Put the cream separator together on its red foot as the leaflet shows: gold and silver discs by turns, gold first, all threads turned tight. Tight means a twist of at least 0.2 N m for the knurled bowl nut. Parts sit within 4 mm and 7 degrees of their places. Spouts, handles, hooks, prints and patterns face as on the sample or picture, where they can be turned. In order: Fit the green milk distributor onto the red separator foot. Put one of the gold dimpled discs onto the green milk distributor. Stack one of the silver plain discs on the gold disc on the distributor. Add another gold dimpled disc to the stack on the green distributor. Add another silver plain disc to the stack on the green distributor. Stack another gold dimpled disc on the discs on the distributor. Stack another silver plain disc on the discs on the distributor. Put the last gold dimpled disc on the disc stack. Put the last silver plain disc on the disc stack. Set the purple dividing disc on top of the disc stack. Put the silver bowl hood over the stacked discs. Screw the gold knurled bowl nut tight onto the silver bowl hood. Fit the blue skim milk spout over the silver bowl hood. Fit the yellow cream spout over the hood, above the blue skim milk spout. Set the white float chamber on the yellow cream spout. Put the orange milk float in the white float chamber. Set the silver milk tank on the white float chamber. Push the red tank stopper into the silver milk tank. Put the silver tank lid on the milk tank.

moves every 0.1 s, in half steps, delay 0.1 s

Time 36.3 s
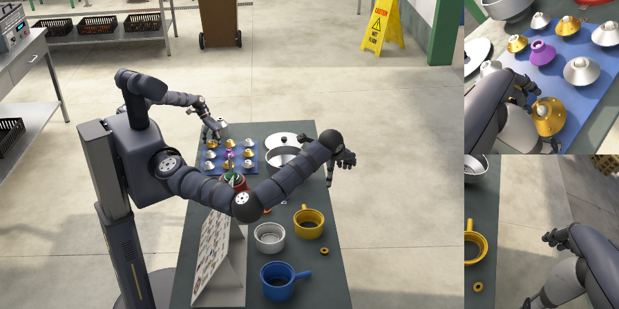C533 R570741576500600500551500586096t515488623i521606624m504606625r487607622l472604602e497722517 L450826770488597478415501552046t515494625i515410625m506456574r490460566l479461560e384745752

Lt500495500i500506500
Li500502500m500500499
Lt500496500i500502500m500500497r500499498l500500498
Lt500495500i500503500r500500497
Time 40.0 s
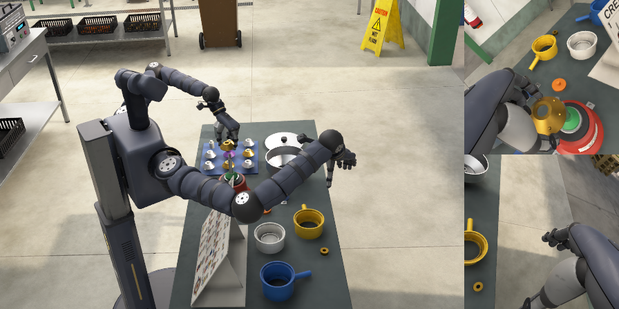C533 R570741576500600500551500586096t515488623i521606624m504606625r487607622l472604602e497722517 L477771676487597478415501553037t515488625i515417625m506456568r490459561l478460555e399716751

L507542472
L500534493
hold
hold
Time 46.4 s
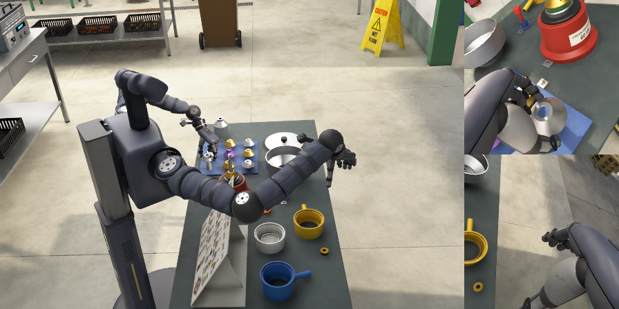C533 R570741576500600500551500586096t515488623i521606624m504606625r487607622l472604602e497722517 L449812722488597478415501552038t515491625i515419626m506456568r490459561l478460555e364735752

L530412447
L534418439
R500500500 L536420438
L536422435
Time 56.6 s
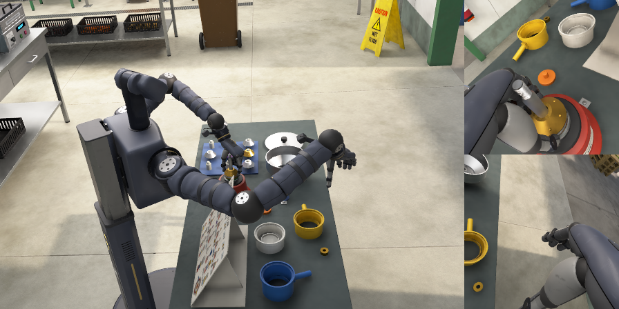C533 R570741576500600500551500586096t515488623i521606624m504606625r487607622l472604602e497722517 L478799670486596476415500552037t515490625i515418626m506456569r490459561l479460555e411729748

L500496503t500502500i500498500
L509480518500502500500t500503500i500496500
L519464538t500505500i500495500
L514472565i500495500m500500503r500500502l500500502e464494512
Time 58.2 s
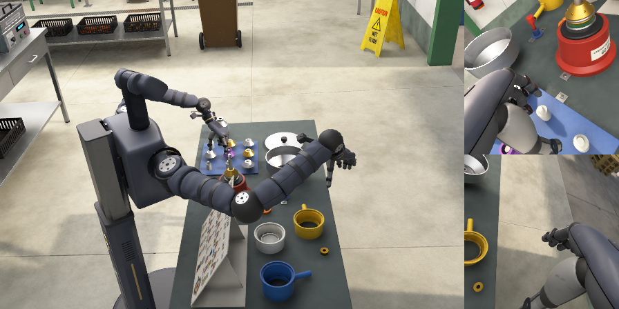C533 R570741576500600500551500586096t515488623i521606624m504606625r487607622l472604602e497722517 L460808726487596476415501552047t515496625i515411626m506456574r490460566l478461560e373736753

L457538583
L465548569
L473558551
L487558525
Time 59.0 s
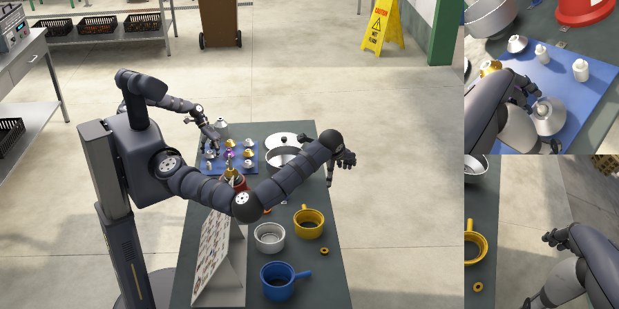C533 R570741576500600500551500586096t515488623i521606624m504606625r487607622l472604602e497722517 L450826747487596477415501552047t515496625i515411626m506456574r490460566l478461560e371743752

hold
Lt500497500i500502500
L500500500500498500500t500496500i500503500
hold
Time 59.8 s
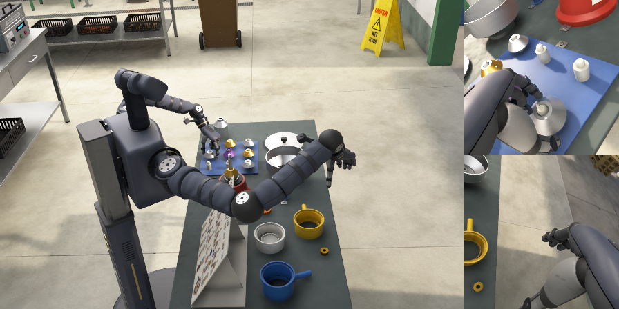C533 R570741576500600500551500586096t515488623i521606624m504606625r487607622l472604602e497722517 L450826747488597477414502552039t515491625i515416626m506456574r490460566l478461560e371742752

hold
Lt500497500i501503500m500500497r500500498l501500498
Lt500497500r500500497
L500498500t500496500i500504500m500500497l501500497
L500488500m500500497r500500497
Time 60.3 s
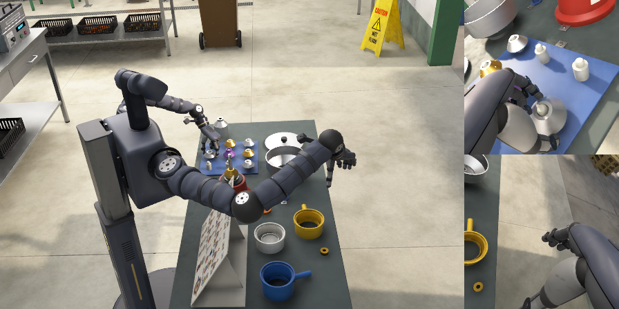C533 R570741576500600500551500586096t515488623i521606624m504606625r487607622l472604602e497722517 L450826747488597477415502552038t515489625i515417626m506456571r490460564l479461558e371743752

L500478500r500499498l500499498e493484500
L500482500
Lt501496500m500500499r499499499
hold
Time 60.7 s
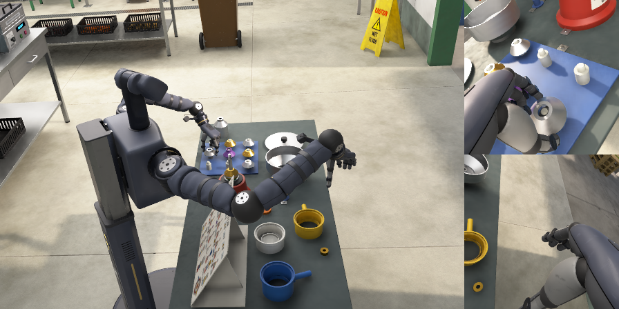C533 R570741576500600500551500586096t515488623i521606624m504606625r487607622l472604602e497722517 L450823747488597477415502552037t515489625i515417626m506456569r491459561l479460555e371740753

hold
L502474493
L505446484
L514428462
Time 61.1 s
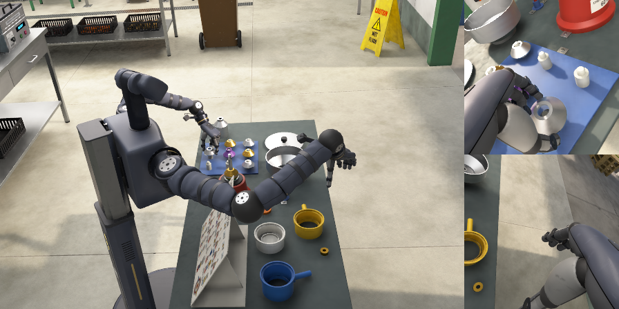C533 R570741576500600500551500586096t515488623i521606624m504606625r487607622l472604602e497722517 L450819746488597477415502552037t515489625i515417626m506456568r490459561l479460555e370740753

L521426441
L527424429
L528424428
L529424425e508474504
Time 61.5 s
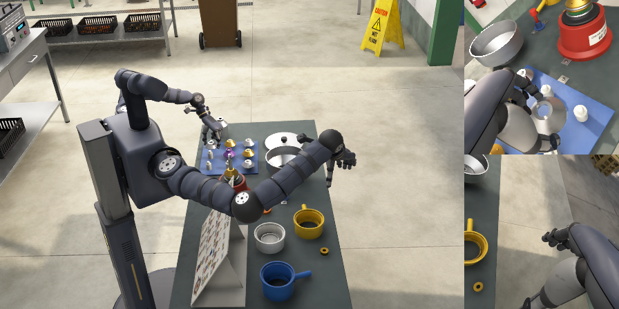C533 R570741576500600500551500586096t515488623i521606624m504606625r487607622l472604602e497722517 L455803733488597478415501552037t515489625i515417626m506456568r490459561l479460555e367735752

L527424424
L529428423
L528432421
L531438416
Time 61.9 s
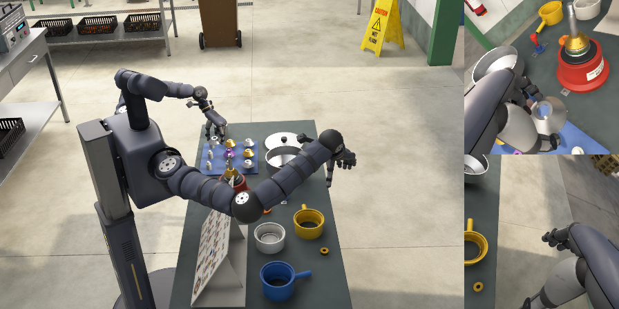C533 R570741576500600500551500586096t515488623i521606624m504606625r487607622l472604602e497722517 L462786715488597478415501553037t515489625i515417626m506456568r490459561l479460555e371730753

L533446412
L535454408e561472501
L536462405
L536468402
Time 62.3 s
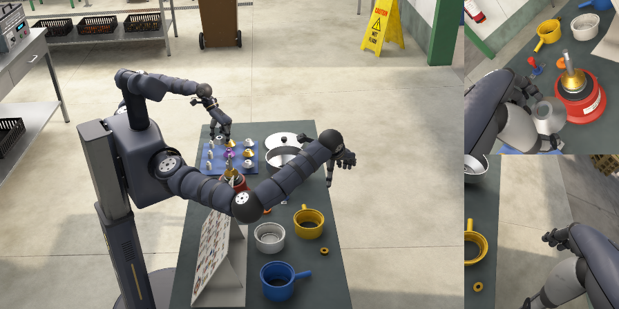C533 R570741576500600500551500586096t515488623i521606624m504606625r487607622l472604602e497722517 L468777698488597478415501553037t515489625i515417626m506456568r490459561l479460555e380726754

L536474402
L536482402
L534494409e584472479
L523520437
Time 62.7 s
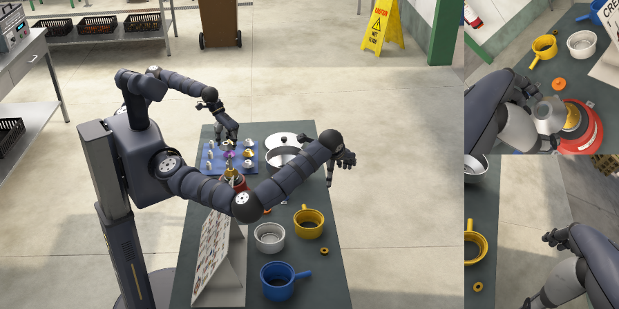C533 R570741576500600500551500586096t515488623i521606624m504606625r487607622l472604602e497722517 L476772677487597478415501553037t516489625i515417626m506456568r490459561l479460555e397721752

L511540472
L502534493
Lt499496500
hold
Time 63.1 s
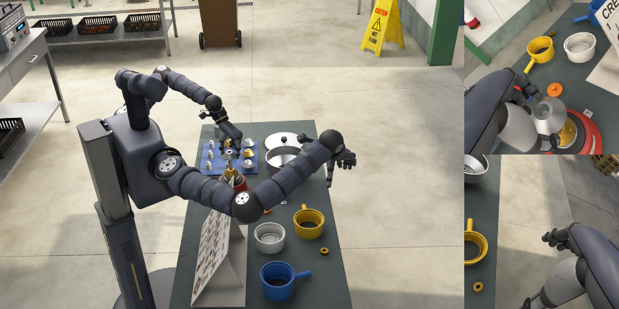C533 R570741576500600500551500586096t515488623i521606624m504606625r487607622l472604602e497722517 L478778671487597477415501553037t516489625i515417626m506456568r490459561l479460555e406720749

hold
L499516498498500501500
L500534500498500504500
L500548503
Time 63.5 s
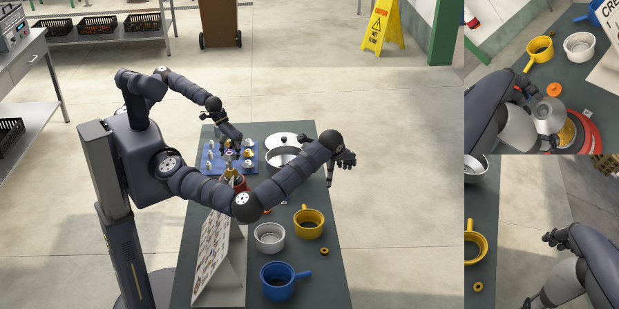C533 R570741576500600500551500586096t515488623i521606624m504606625r487607622l472604602e497722517 L478780670487596477415501552037t515489625i515417626m506456568r490459561l479460555e406721749

L500556500
L500558500e509522498
L500556500e509520498
L498546501
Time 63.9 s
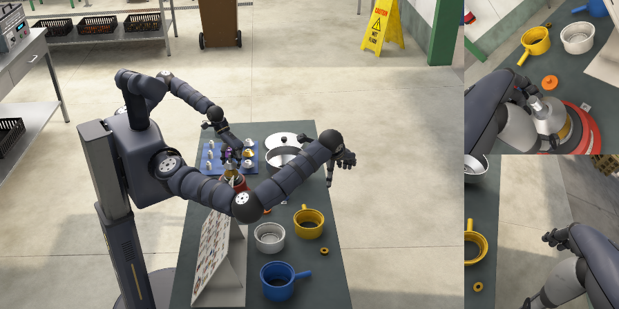C533 R570741576500600500551500586096t515488623i521606624m504606625r487607622l472604602e497722517 L478792671486596476415500552037t515489625i515417626m506456568r490459561l479460555e408726749

L498536501
L500520500
hold
hold
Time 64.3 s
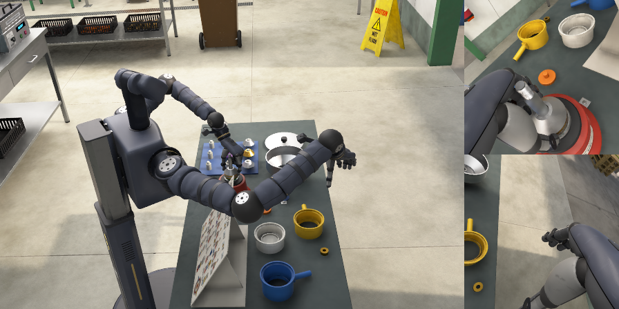C533 R570741576500600500551500586096t515488623i521606624m504606625r487607622l472604602e497722517 L478798671486596476415500552037t515489625i515417626m506456568r490459561l479460555e410730749

hold
L498500501500498500500t500498500i500502500
Lt500499500i500500501
Lt500502500i500498500
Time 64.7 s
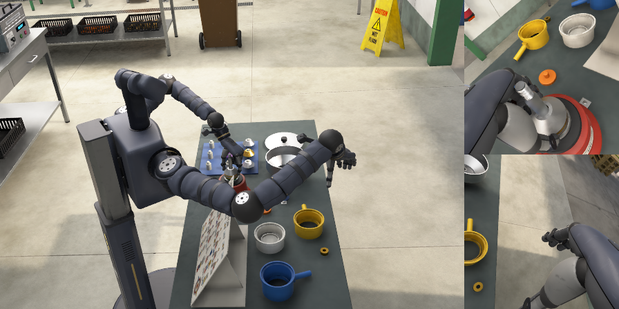C533 R570741576500600500551500586096t515488623i521606624m504606625r487607622l472604602e497722517 L478798671486596476414500552037t515489625i515417626m506456568r490459561l479460555e410730749

L502496503t500503500i500497500
L512478519500502500500t500505500i500496499
L520464540t500505500i500496500m500500502r500500501l500500501
L522472569500496500500i500497500m500500504r500500502l500500502
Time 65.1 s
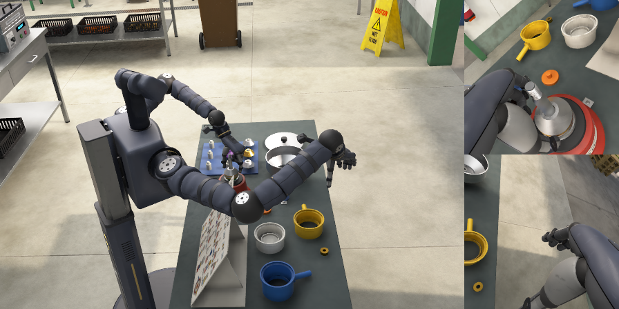C533 R570741576500600500551500586096t515488623i521606624m504606625r487607622l472604602e497722517 L480794675486596476415500552044t514493625i514412626m506456569r490459561l479460556e408729749

L517490592500488500500m500500504
L506508604500476500500m500500503r500500502l500500502e439504516
L494520605500468500500t500501500m500500502r500500502e434500515
L488524602502464499500r500500502e434506512
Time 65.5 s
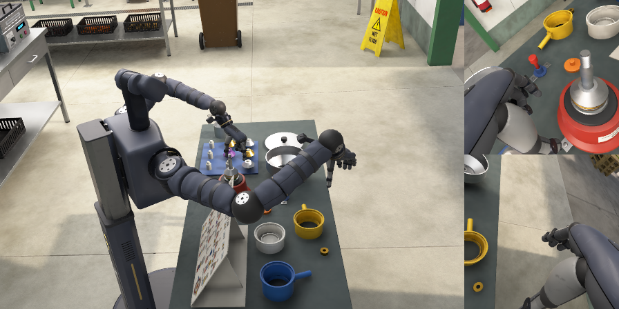C533 R570741576500600500551500586096t515488623i521606624m504606625r487607622l472604602e497722517 L483794693489596475409500541047t515495625i514411626m506456573r490459563l478460558e400730752

L488526602502464499500m500500501r500500502e436506508
L485528602502464499500l501501501e442506506
L485528602502462499500r500501501e448504502
L488528602500462500500
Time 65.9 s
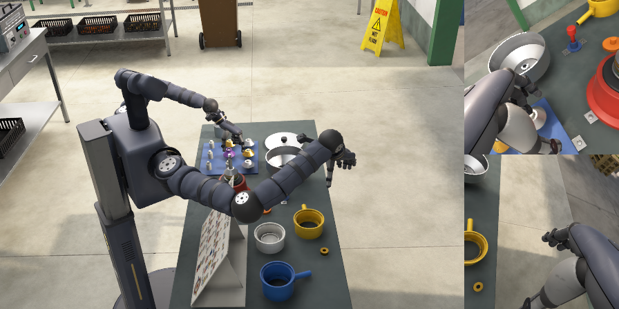C533 R570741576500600500551500586096t515488623i521606624m504606625r487607622l472604602e497722517 L480801718498596473401501512047t515496625i514411626m506457574r490459566l479461559e383731754

L486528601500464500500
L486528601503464500500
L486528601503464500500
L488526602502464499500
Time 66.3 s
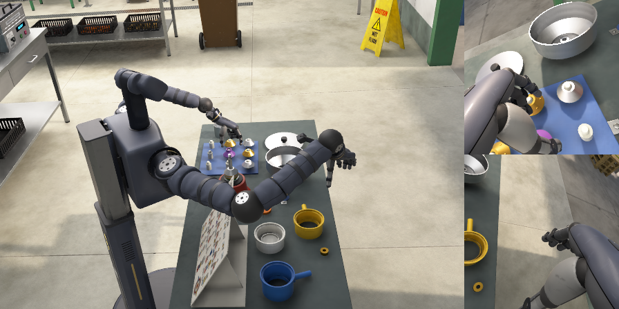C533 R570741576500600500551500586096t515488623i521606624m504606625r487607622l472604602e497722517 L477806737504596474401501488047t515496625i514411626m506457574r490460566l479461559e377733754

L488528602500464500500e487500500
L486530601500462500500
L488532597503464500500
L489546581503474500500
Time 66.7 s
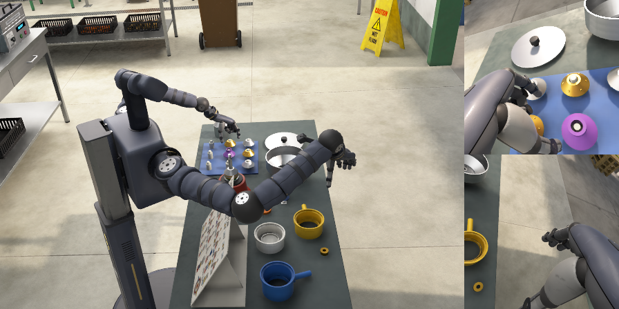C533 R570741576500600500551500586096t515488623i521606624m504606625r487607622l472604602e497722517 L475812759511596476408501461047t515496625i514411626m506457574r490460566l479461559e374734753

L492556562502486499500
L497558535500494500500
L500550513
L500528500
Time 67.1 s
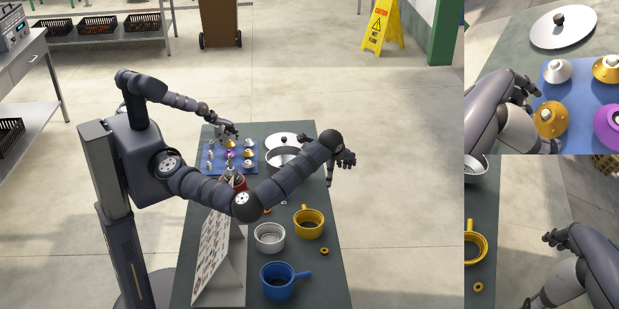C533 R570741576500600500551500586096t515488623i521606624m504606625r487607622l472604602e497722517 L474825770513596477412501453047t515496625i514411626m506456574r490460566l479461559e378739753

L499510498
hold
hold
L500498500500498500500t500498500i500501500
